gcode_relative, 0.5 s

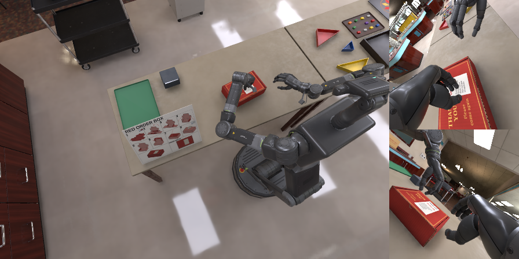R 389 -151 161, 59 26 -76, 70 30 64, 40, tips 15 19 124, 21 74 125, 4 74 125, -13 75 122, -27 76 109. L 481 19 144, 1 0 -100, -22 98 0, 15, tips 16 -31 125, 21 -61 125, 4 -62 125, -12 -62 122, -27 -64 109. Base. Camera 10 654 1309, 32 -15 -94, -51 -86 -3

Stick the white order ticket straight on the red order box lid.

T1 G91 G1 X-0.1 Y0.9 Z0.2 A0.0 B0.0 C0.0 S39.9
T2 G91 G1 X7.6 Y78.0 Z33.2 A-0.1 B0.1 C9.6 S14.1
T2 M100 (thumb) -1.0 -0.7 -0.6
